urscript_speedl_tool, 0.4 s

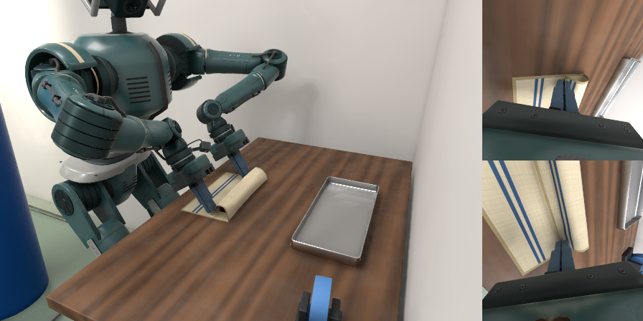R -75 442 740, 50 83 -25, 75 -56 -36, 1. L 12 442 934, 51 83 -25, 74 -56 -36, 1. Base. Camera 460, 0 39 92, 100 0 0

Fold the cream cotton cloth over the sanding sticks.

speedl(in_tool([-0.001, 0.000, 0.000, 0.00, 0.00, 0.00]), a=5) # right
rq_move(219) # right
speedl(in_tool([0.000, 0.000, 0.000, 0.00, 0.00, 0.00]), a=5) # left
rq_move(226) # left
set_base([0.000, 0.000, 0.000])
